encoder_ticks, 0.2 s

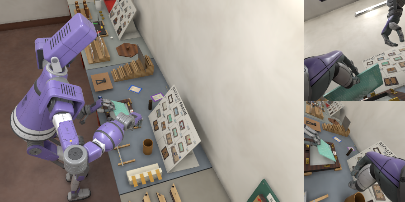R joints -9 89 25 129 90 -43 -9, 402 -251 183, 6 6 -100, 70 71 9, 16, tips 15 32 125, 21 62 126, 4 62 125, -13 63 121. L joints 17 26 -69 113 -109 -64 113, 337 -20 97, 91 -25 -34, -37 -7 -93, 0, tips 17 -39 124, 24 -53 125, 4 -51 125, -12 -50 121. Torso joints 443. Base. Camera 150 -1142 1388, 25 63 -73, 95 -32 4
1951,3057,2336,3521,3069,1559,1948,16,15,32,125,21,62,126,4,62,125,-13,63,121,2238,2345,1265,3330,807,1319,3330,0,17,-39,124,24,-53,125,4,-51,125,-12,-50,121,443,0,0,2048

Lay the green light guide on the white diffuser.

1951,3058,2336,3521,3069,1560,1949,16,15,32,125,21,62,126,4,62,125,-13,62,121,2256,2363,1251,3298,768,1317,3355,0,16,-65,111,20,-37,116,5,-44,121,-12,-47,120,443,0,0,2048
